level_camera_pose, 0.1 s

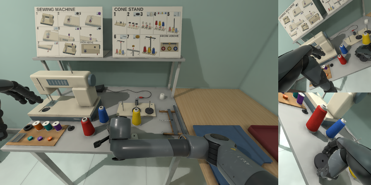R -127 508 329, 1 100 0, -47 1 88, 47, tips 17 16 123, 27 80 124, 6 78 124, -13 40 62. L -315 208 204, 4 100 6, 13 5 -99, 96, tips 17 13 122, 29 -106 123, 6 -107 125, -18 -107 121. Base. Head -3 34. Camera 527, 0 56 83, 100 0 0
R468627332501600500453501588047t500500500i500500500m500500500r500500500 L421552301504600506513505401096t500500500i500500500m500500500r500500500 B500500500 E500500

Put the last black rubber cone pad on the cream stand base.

R468621336501600500453501588030t501515498i499492499m500492499r500500497
